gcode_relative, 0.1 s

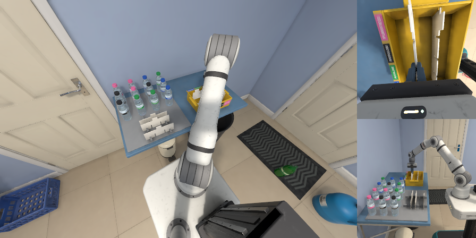R 499 -442 114, 1 1 -100, -100 7 -1, 3. Base. Camera -12 112 692, 52 -30 -80, -50 -86 0

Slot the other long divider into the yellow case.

G91 G1 X0.1 Y-0.1 Z-9.2 A0.0 B0.0 C0.0 S0.4
